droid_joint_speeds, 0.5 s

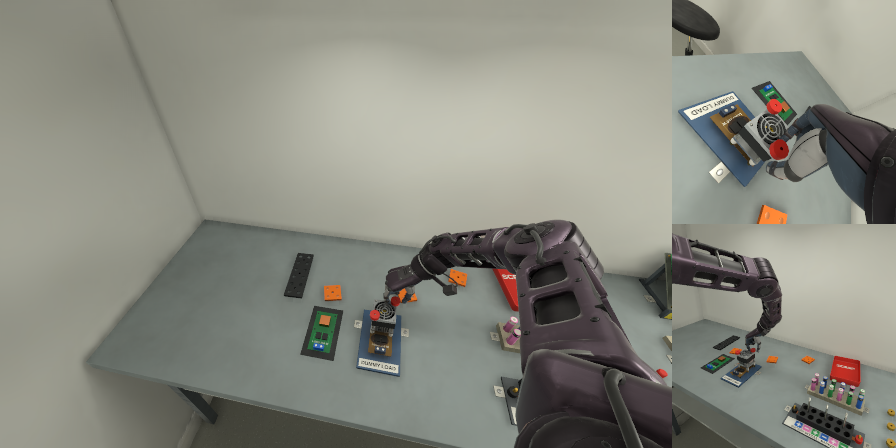R joints 73 57 -125 58 -15 45 69, 460 -357 109, 0 0 -100, 38 92 -1, 18, tips 13 17 105, 12 59 106, 5 37 57, -9 34 51, -18 34 46. Torso joints 879. Base. Camera 129 -38 758, 69 -30 -66, -41 -91 0

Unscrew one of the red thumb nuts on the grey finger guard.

[0.30, 0.22, -0.36, 1.07, 0.71, -2.08, 0.99, 0.76, 0.000, 0.007, 0.000, 0.000, -0.003, 0.000, 0.000, 0.001, 0.005, 0.000, -0.003, 0.005, -0.001, 0.000, 0.003, -0.004, 0.000, 0.000, 0.000]
